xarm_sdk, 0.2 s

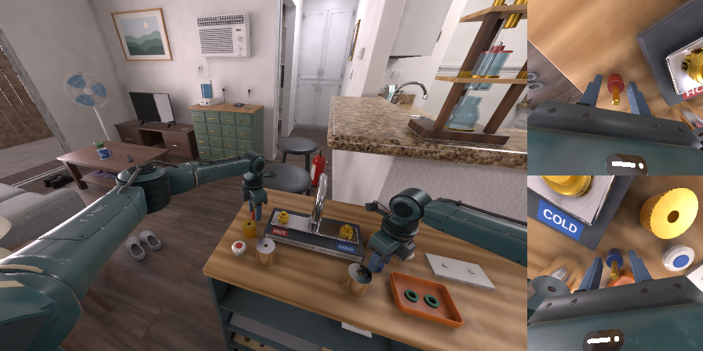R 515 -176 25, 0 1 -100, 72 -70 0, 46. L 597 222 24, -1 -1 -100, -70 -71 1, 46. Base. Camera 115 28 496, 81 27 -51, 32 -95 0
right.set_servo_cartesian([515.1, -175.8, 25.3, -179.8, -0.4, 45.7])
right.set_gripper_position(358)
left.set_servo_cartesian([597.2, 222.3, 23.7, 179.4, 0.2, -44.6])
left.set_gripper_position(352)
base.move(0.0, 0.0, 0.0)

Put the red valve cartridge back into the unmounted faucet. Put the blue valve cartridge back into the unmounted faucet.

right.set_servo_cartesian([515.4, -176.2, 19.7, -179.7, -0.5, 45.6])
left.set_servo_cartesian([597.3, 222.2, 18.4, 179.5, 0.0, -44.5])
base.move(0.1, -0.1, 0.0)
